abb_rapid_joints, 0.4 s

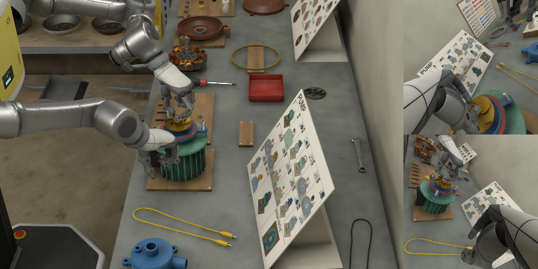R joints 94 91 -105 125 92 -30 7, 576 -327 225, 0 0 -100, 72 70 0, 13, tips 15 30 134, 16 71 135, 7 47 81, -11 43 72. L joints 64 33 -64 119 39 -80 64, 595 -46 191, 3 -4 -100, -86 50 -4, 9, tips 17 -32 123, 18 -69 124, 7 -47 80, -11 -44 71. Torso joints 723. Base. Camera 798 -1569 1246, -7 80 -59, 100 6 -4
T_ROB_R: MoveAbsJ [93.9,91.1,-104.9,124.7,91.5,-30.0,6.6], vmax, fine, tool0;
T_ROB_R: g_MoveTo 13.3;
T_ROB_R: Set_thumb [15.1,29.6,134.3];
T_ROB_R: Set_index [16.1,71.5,135.1];
T_ROB_R: Set_middle [6.8,46.8,80.7];
T_ROB_R: Set_ring [-11.0,43.2,71.5];
T_ROB_L: MoveAbsJ [63.8,33.4,-64.5,118.9,38.9,-79.9,63.5], vmax, fine, tool0;
T_ROB_L: g_MoveTo 9.2;
T_ROB_L: Set_thumb [16.7,-32.5,122.5];
T_ROB_L: Set_index [17.9,-68.9,124.1];
T_ROB_L: Set_middle [6.7,-46.7,79.7];
T_ROB_L: Set_ring [-10.8,-43.7,71.2];
Set_torso [722.6];
Set_base [0.0,0.0,0.0];

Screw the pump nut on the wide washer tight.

T_ROB_R: MoveAbsJ [93.8,91.1,-104.9,124.7,91.5,-29.9,6.5], vmax, fine, tool0;
T_ROB_R: g_MoveTo 12.9;
T_ROB_R: Set_thumb [15.4,30.1,134.4];
T_ROB_R: Set_index [15.9,71.6,135.1];
T_ROB_R: Set_middle [6.9,46.8,80.0];
T_ROB_R: Set_ring [-11.0,43.2,71.6];
T_ROB_L: MoveAbsJ [64.6,25.6,-65.4,116.5,32.4,-100.2,85.5], vmax, fine, tool0;
T_ROB_L: g_MoveTo 2.1;
T_ROB_L: Set_thumb [17.2,-35.9,121.5];
T_ROB_L: Set_index [18.4,-65.4,122.6];
T_ROB_L: Set_middle [7.1,-47.4,80.0];
T_ROB_L: Set_ring [-10.8,-43.7,71.4];
Set_torso [723.5];
Set_base [-0.1,-0.2,0.0];
